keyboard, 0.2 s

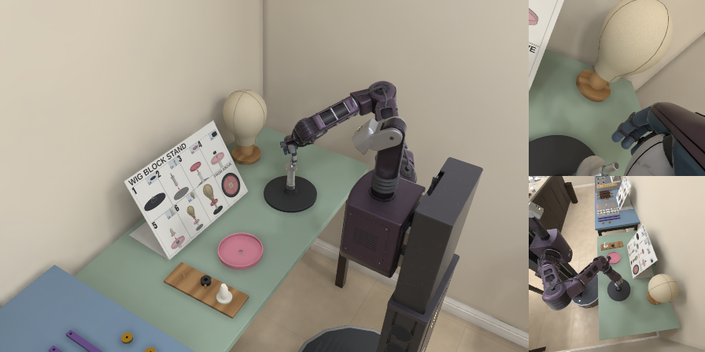R 91 1107 1440, -1 100 -1, -31 0 95, 55, tips 13 5 104, 18 73 105, 3 74 105, -11 71 102, -23 73 92. Base. Camera 1288, 0 64 77, 100 0 0

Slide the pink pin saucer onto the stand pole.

> a16 r7 s21 x7 thumb 0 2 0 ring 0 -3 0 little 0 -2 0
